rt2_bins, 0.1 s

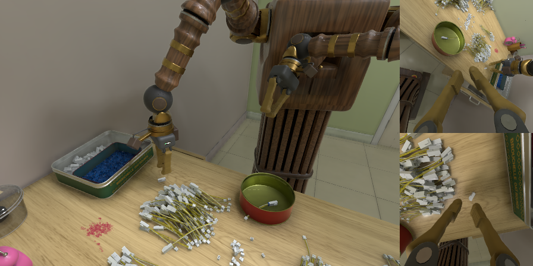R 437 -450 817, 2 -3 -100, -77 -64 0, 20. L 326 -158 967, 57 -37 -73, 44 -62 65, 14. Camera 887 -258 1204, -85 -15 -50, -17 99 -1

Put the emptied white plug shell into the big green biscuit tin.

0 128 125 124 128 127 123 203 128 128 128 128 128 128 219
